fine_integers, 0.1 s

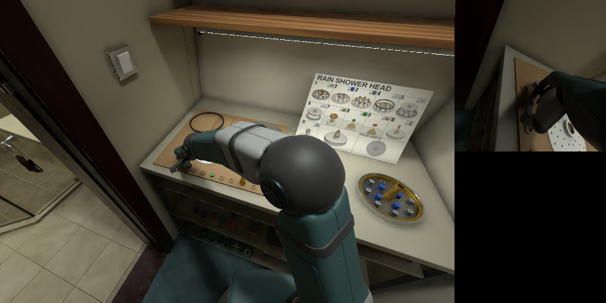R 428 475 12, 0 1 -100, 64 77 1, 4, tips 18 33 106, 18 60 108, 7 43 69. Base. Camera 18 193 581, 68 17 -72, 24 -97 0
42809,47460,1246,-10650,-29551,-205,390,1766,3260,10609,1811,5954,10798,652,4347,6857,0,0,0

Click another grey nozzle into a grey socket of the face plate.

42810,47481,2128,-10640,-29548,-210,49,1739,3409,10488,1916,5546,10569,651,4346,6653,-5,0,0
